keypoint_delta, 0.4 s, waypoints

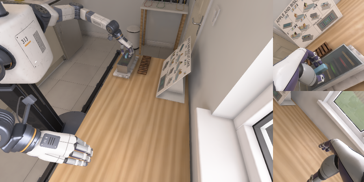R -199 483 160, 0 100 0, 100 0 4, 96, tips 15 -12 123, 21 106 124, 4 106 125, -13 107 122, -28 104 102. L -56 620 938, -1 100 2, -97 -1 26, 27, tips 15 -26 124, 24 -68 125, 6 -68 125, -10 -41 62, -22 -40 56. Base. Camera 732, 2 74 67, 100 -3 0

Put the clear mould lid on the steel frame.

L508454505461500512540501490t500523500i500477500m500477500r500500502l500500502
